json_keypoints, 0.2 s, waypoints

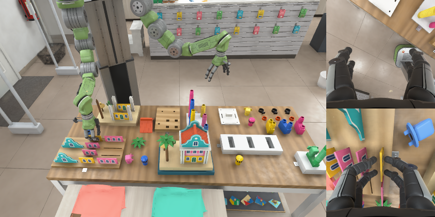R 468 -322 59, 11 -6 -99, -86 49 -12, 15, tips 18 -15 146, 18 16 146, -18 16 146, -18 -16 147. L 464 538 202, 0 0 -100, 0 -100 0, 126, tips 18 74 147, 18 -74 147, -18 -74 147, -18 74 147. Base. Camera 1361 -267 986, -67 30 -68, 44 90 -4
{"right": {"points": [455.0, -315.4, 178.5, 483.2, -331.0, 61.5, 452.6, -313.7, 57.2], "thumb": [18.5, -15.4, 146.4], "index": [18.4, 16.1, 146.5], "middle": [-18.4, 15.6, 146.2], "ring": [-18.4, -15.7, 146.6]}, "left": {"points": [463.9, 537.6, 322.0, 463.8, 464.5, 202.0, 463.9, 610.6, 201.9], "thumb": [18.4, 74.0, 146.6], "index": [18.4, -74.1, 146.5], "middle": [-18.4, -74.1, 146.5], "ring": [-18.4, 74.1, 146.5]}, "base": [0.0, 0.0, 0.000]}

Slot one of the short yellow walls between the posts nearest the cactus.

{"right": {"points": [453.5, -313.0, 175.0, 475.4, -325.9, 57.2, 456.4, -315.1, 54.6], "thumb": [18.5, -7.6, 146.4], "index": [18.4, 8.7, 146.5], "middle": [-18.4, 9.9, 146.2], "ring": [-18.4, -8.3, 146.7]}, "left": {"points": [463.7, 537.7, 321.9, 463.7, 464.7, 201.9, 463.8, 610.8, 201.9]}, "base": [0.4, -0.2, 0.001]}
